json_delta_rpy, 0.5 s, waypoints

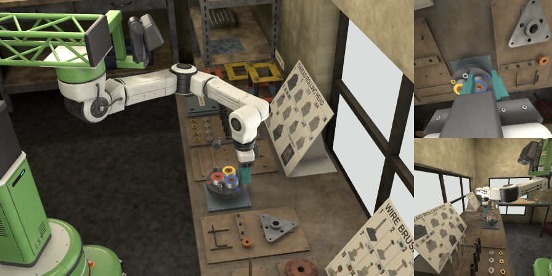R 799 64 927, 0 1 -100, 30 -95 -1, 39. Base. Camera 944 -1156 1962, -17 80 -58, 98 18 -5

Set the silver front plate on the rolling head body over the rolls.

{"arm": {"position": {"x": 77.6, "y": -81.6, "z": -38.5}, "rotation": {"roll": 0.0, "pitch": -0.2, "yaw": 0.1}, "grip": 0.51}, "base": {"forward": -0.1, "left": 0.3, "turn_left": 0.0}}
